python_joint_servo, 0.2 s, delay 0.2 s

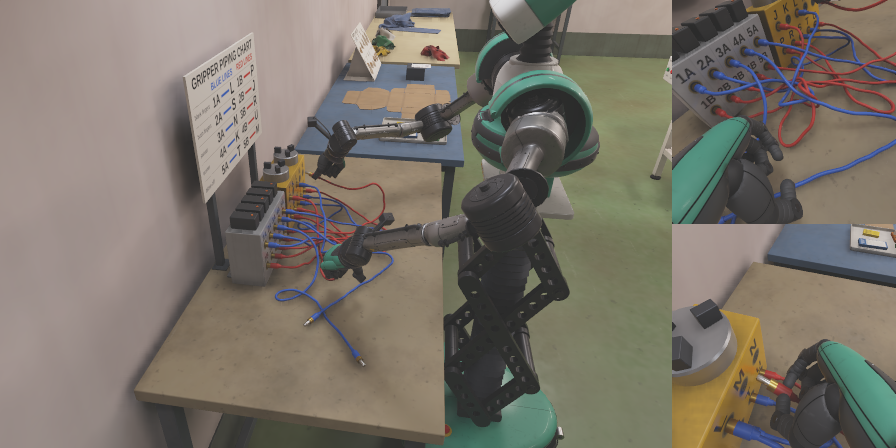R joints 40 23 -51 90 8 -102 145, 552 -165 113, 50 17 -85, -5 -97 -22, 0, tips 18 38 106, 18 60 107, 6 45 63, -10 43 56, -22 42 51. L joints 70 76 -107 108 109 -22 -19, 378 230 61, -19 -29 -94, -84 55 0, 13, tips 18 -28 106, 17 -67 108, 6 -43 74, -10 -40 66, -22 -39 60. Torso joints 390. Base. Camera 231 1204 818, 16 -84 -53, -98 -18 0
right.servo_j([0.705, 0.409, -0.891, 1.569, 0.140, -1.773, 2.536])
right.gripper.move(0.000)
right.move_thumb(0.018, 0.038, 0.106)
right.move_index(0.018, 0.060, 0.107)
right.move_middle(0.006, 0.045, 0.063)
right.move_ring(-0.010, 0.043, 0.056)
right.move_little(-0.022, 0.042, 0.051)
left.servo_j([1.229, 1.331, -1.860, 1.883, 1.908, -0.384, -0.338])
left.gripper.move(0.013)
left.move_thumb(0.018, -0.028, 0.106)
left.move_index(0.017, -0.067, 0.108)
left.move_middle(0.006, -0.043, 0.074)
left.move_ring(-0.010, -0.040, 0.066)
left.move_little(-0.022, -0.039, 0.060)
torso.move(0.390)
base.move(0.000, 0.000, 0.000)

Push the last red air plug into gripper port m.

right.servo_j([0.713, 0.406, -0.916, 1.527, 0.142, -1.726, 2.551])
right.move_thumb(0.020, 0.055, 0.095)
right.move_index(0.022, 0.044, 0.097)
right.move_middle(0.006, 0.045, 0.062)
right.move_ring(-0.010, 0.043, 0.055)
right.move_little(-0.022, 0.042, 0.050)
left.servo_j([1.231, 1.333, -1.860, 1.885, 1.908, -0.386, -0.338])
left.move_middle(0.006, -0.043, 0.075)
left.move_little(-0.021, -0.039, 0.060)
